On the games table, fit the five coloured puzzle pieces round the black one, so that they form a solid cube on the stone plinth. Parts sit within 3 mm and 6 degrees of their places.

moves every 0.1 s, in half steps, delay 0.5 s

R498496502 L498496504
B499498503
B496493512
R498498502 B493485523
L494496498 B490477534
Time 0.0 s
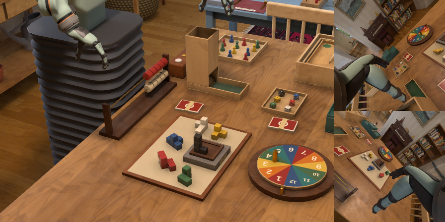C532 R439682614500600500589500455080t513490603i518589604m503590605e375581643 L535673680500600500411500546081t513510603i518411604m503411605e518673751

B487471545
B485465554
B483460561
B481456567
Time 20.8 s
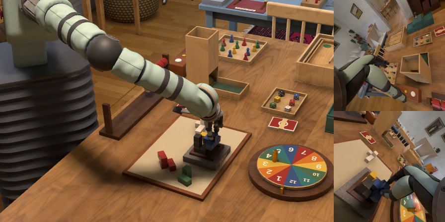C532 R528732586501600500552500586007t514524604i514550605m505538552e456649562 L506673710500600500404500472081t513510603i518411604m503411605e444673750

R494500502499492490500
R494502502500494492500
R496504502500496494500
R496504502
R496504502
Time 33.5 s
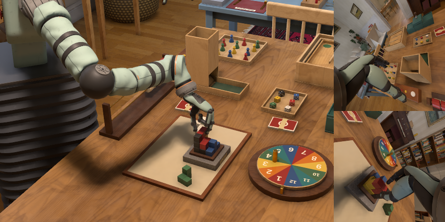C532 R517729589490597476587496450016t513519604i513559606m505537556e448669562 L506673710500600500404500472081t513510603i518411604m503411605e444673749

R462514430544518467500e430450470
R462518432544518467500e425484479
R462522434538516470500e417518485
R464526438528512474500e424546495
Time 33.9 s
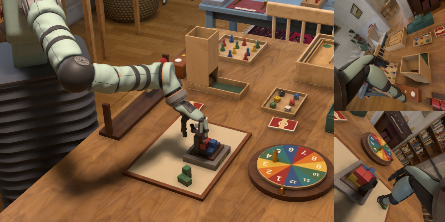C532 R511729575502600499581498442035t513506604i513572606m505536562e434655550 L505673710500600500404500472081t513510603i518411604m503411605e444673749

R478532461515508483500e450552503
R493532488505504492500e481552509
R500520502
hold
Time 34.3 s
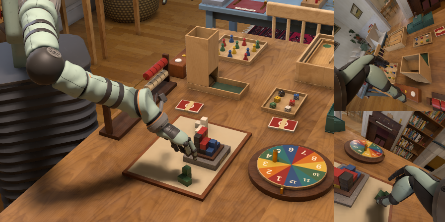C532 R503734559530591530572500430036t513505604i513573606m505536562e417650545 L505673710500600500404500472081t513510603i518411604m503411605e444673749

hold
hold
R498508502502500500500
R500520506
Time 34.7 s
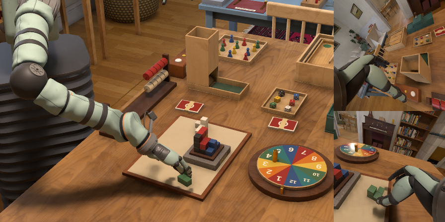C532 R502740555536587534570499429036t513505604i513573606m505536562e410659546 L505673710500600500404500472081t513510603i518411604m503411605e444673749

R504524508
R504526508t500504500i500498500
R502526508t500506500i500496500
R502522506500502498500
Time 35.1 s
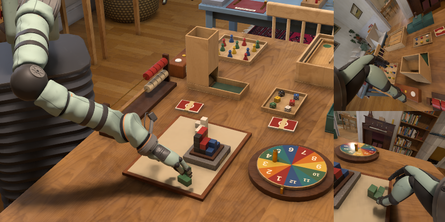C532 R502741555536587534570499428036t513505604i513573606m505536562e410660546 L505673710500600500404500472081t513510603i518411604m503411605e444673749

R500512504t500505500i500496500
R498506502t500504500i500496500
R498502502t500504500i500495500
Rt500504500i500495500
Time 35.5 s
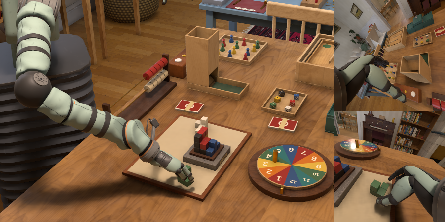C532 R503748557536587535570500428031t513509604i513570606m505536562e411667549 L506673710500600500404500472081t513510603i518411604m503411605e444673749

Rt500504500i500494500
R498496502t500499500i500499500
Rt500506499i500493499m500500499
Rt500513498i501488497m500500497
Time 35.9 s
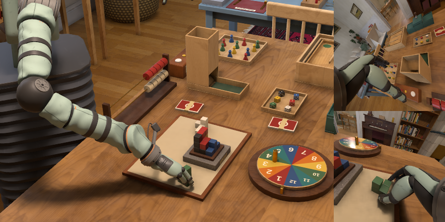C532 R503750557537586534569499428025t513513604i513566606m505536562e411670550 L505673710500600500404500472081t513510603i518411604m503411605e444673749

Rt501517497i502484496
Rm500500497
R498494500t502518496i502484496m500500497
R498480502
R498464502500498500500m500500497
R496468502500486500500
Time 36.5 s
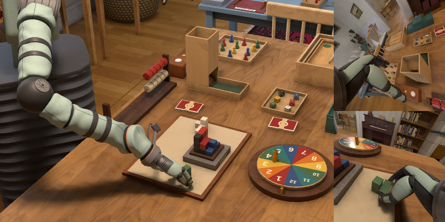C532 R503750557537586534569499428022t513515604i513562605m505536560e411671550 L505673710500600500404500472081t513510603i518411604m503411605e444673749

R496480504500472500500
R498486504500454500500t501517497m500500498
R498486506498440502500
R496486506496432502500
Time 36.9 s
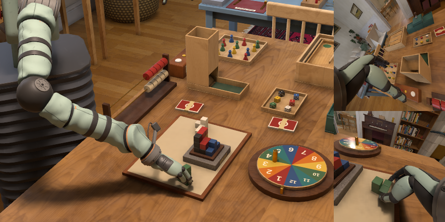C532 R503747557536587534570499428021t513516604i513562605m506537557e411667549 L506673710500600500404500472081t513510603i518411604m503411605e444673749

R496486506494430502500t501517496m500501499
R497486508488430503500e551482509
R495486510484430501500e541496510
R493488512480432499500e539492512
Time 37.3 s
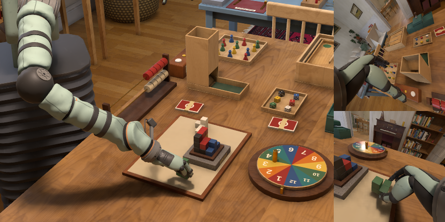C532 R503744559526587543586499449021t513515604i513562605m506537555e417657547 L505673710500600500404500472081t513510603i518411604m503411605e444673749

R493488514476434495500e533492510
R491488515471436490500e522490507
R489490515469438484500
R491490517469440478500
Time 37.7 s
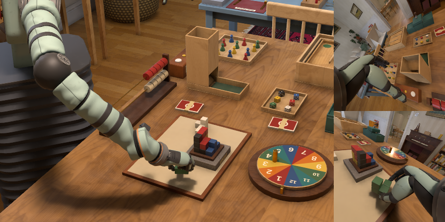C532 R502742560500590543600499501021t513516604i513562605m506537553e428652548 L506673710500600500404500472081t513510603i518411604m503411605e444673749

R489490517468442474500
R487490515470446470500
R485492515474448464500
R485494513475448459500
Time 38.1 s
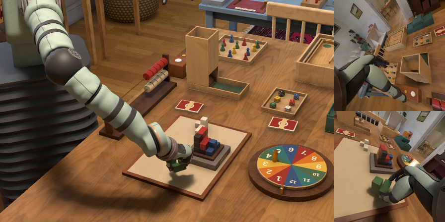C532 R500741562490598517584499554021t513516604i513562605m506537553e433649549 L506673710500600500404500472081t513510603i518411604m503411605e444673749

R483494513479450455500
R483494511485452451500
R485496509487452449500
R484498507491452446500
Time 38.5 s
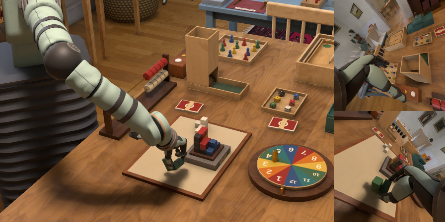C532 R499740564508600495557499582021t513516604i513562605m506537553e430646548 L506673710500600500404500472081t513510603i518411604m503411605e444673749

R484498507497454446500
R486500507501456448500
R488500507503460450500
R489500509506470462500
